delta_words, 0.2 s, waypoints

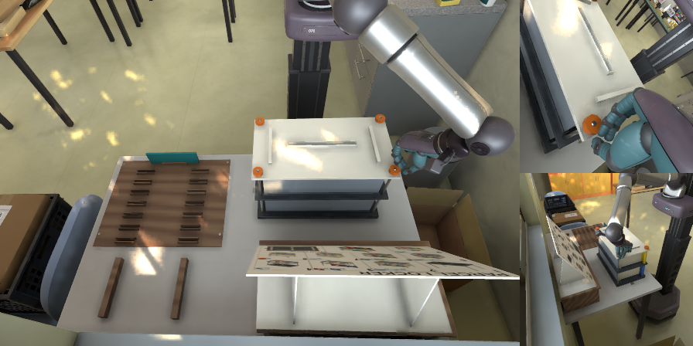R 337 664 473, 2 100 1, -59 1 81, 1, tips 20 32 122, 20 49 120, 6 48 119, -10 42 56, -22 42 51. Base. Camera 917, -5 82 57, 100 6 0

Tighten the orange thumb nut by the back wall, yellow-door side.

R left 19 near 7 tipnear 1 ccw 18 tipleft 2 open 32t496491502i505535505m501517505r500499504l501498506
